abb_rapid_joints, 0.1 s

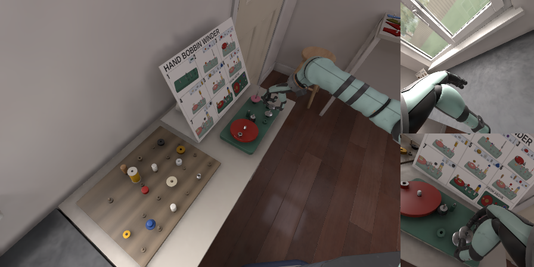R joints -44 32 60 101 93 -80 24, 75 -656 69, 6 24 -97, 66 -74 -14, 15, tips 13 18 91, 14 55 92, 5 37 57. L joints 68 -15 26 106 42 -162 56, 537 159 318, 0 0 -100, -100 0 0, 81, tips 13 10 103, 18 -89 104, 3 -90 105. Torso joints 265. Base. Camera 402 -136 612, -7 -60 -79, -100 8 3
T_ROB_R: MoveAbsJ [-43.9,32.0,60.5,101.1,93.1,-80.4,24.4], vmax, fine, tool0;
T_ROB_R: g_MoveTo 14.7;
T_ROB_R: Set_thumb [13.3,18.4,91.3];
T_ROB_R: Set_index [14.4,54.8,91.9];
T_ROB_R: Set_middle [5.1,36.6,56.7];
T_ROB_L: MoveAbsJ [68.3,-15.3,26.1,106.2,42.5,-162.0,56.3], vmax, fine, tool0;
T_ROB_L: g_MoveTo 80.6;
T_ROB_L: Set_thumb [12.8,10.3,103.3];
T_ROB_L: Set_index [17.8,-89.0,104.3];
T_ROB_L: Set_middle [3.4,-89.5,105.3];
Set_torso [265.1];
Set_base [0.0,0.0,0.0];

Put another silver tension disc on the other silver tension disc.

T_ROB_R: MoveAbsJ [-43.5,31.7,60.1,100.9,92.6,-80.1,24.1], vmax, fine, tool0;
T_ROB_R: g_MoveTo 11.4;
T_ROB_R: Set_thumb [13.5,20.7,90.0];
T_ROB_R: Set_index [15.1,50.1,90.1];
T_ROB_R: Set_middle [5.1,36.6,56.8];
